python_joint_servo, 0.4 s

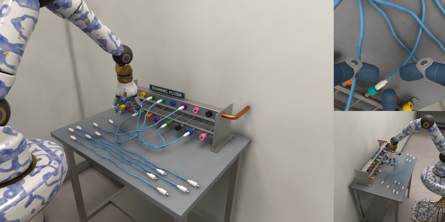R joints -14 30 -17 107 27 38 -123, 544 42 113, 15 14 -98, -23 97 10, 28, tips 0 -22 133, 19 11 133, -19 11 133. Torso joints 551. Base. Camera -45 -648 511, 71 58 -41, 63 -78 0
arm.servo_j([-0.246, 0.527, -0.291, 1.865, 0.466, 0.671, -2.150])
arm.gripper.move(0.028)
arm.move_thumb(0.000, -0.022, 0.133)
arm.move_index(0.019, 0.011, 0.133)
arm.move_middle(-0.019, 0.011, 0.133)
torso.move(0.551)
base.move(0.000, 0.000, 0.000)

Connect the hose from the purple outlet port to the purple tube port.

arm.servo_j([-0.498, 0.617, -0.319, 1.819, 0.355, 0.690, -1.945])
